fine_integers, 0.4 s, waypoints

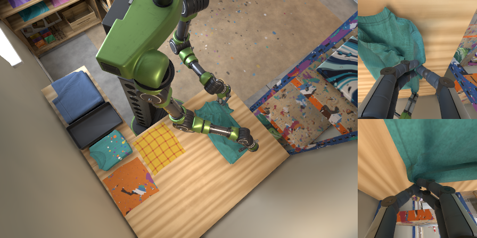R 677 -123 61, 28 39 -88, -80 59 0, 0, tips 0 -4 145, 12 7 146, -12 -1 145. L 425 58 112, 33 -12 -94, 63 77 12, 0, tips 0 6 146, 12 -5 145, -12 -4 148. Base. Camera 233 -562 1399, -3 30 -95, 94 33 7
67651,-12286,6142,-12053,23930,3130,0,0,-361,14512,1151,717,14603,-1152,-99,14518,42451,5780,11185,9608,26127,-12,0,0,560,14558,1152,-514,14548,-1151,-435,14752,0,0,0

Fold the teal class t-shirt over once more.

66751,-13605,6162,-11601,23074,3670,0,0,2199,12870,1151,-1377,13646,-1151,-1799,13523,40141,2881,10880,12310,24299,461,0,0,-2063,12907,1151,1268,13593,-1151,1894,13500,-6,21,2
